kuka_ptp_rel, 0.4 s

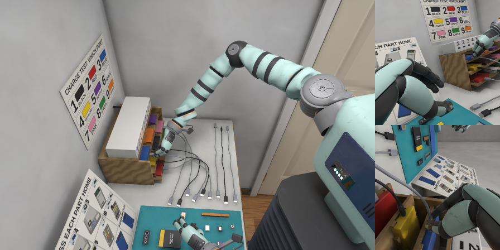R joints 66 81 -106 89 -119 -26 167, 521 -391 140, 69 -9 -72, 26 96 13, 0, tips 12 30 104, 14 47 106, 6 37 53. L joints 44 28 -66 92 12 -14 80, 449 -99 142, 3 -72 -69, -78 42 -47, 26, tips 13 -20 104, 18 -58 105, 4 -58 105. Torso joints 323. Base. Camera 509 192 875, -14 -69 -71, -98 19 0

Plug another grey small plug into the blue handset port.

R: PTP_REL {A1 0.37, A2 -0.85, A3 -0.58, A4 -1.47, A5 -0.47, A6 -0.70, A7 1.36}
L: PTP_REL {A1 0.10, A2 -0.07, A3 -0.06, A4 -0.19, A5 0.04, A6 0.08, A7 0.01}
L: GRIP(26.1)
